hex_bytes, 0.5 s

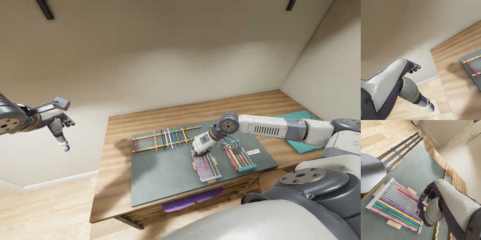R 99 562 316, 6 99 8, -97 8 -24, 0, tips 18 37 106, 19 53 107, 7 44 64, -10 41 58, -22 41 52. L -391 361 284, 0 100 0, 42 0 -91, 96, tips 15 12 123, 21 -106 124, 4 -106 125, -13 -107 122, -28 -104 102. Base. Camera 1430, 0 71 70, 100 0 0

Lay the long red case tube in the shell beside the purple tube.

8B46F08E58307F47FEFF1800800800800800800800800800800800800800800800800800800800800800000800800800800800800800800800800800800800800800800800800
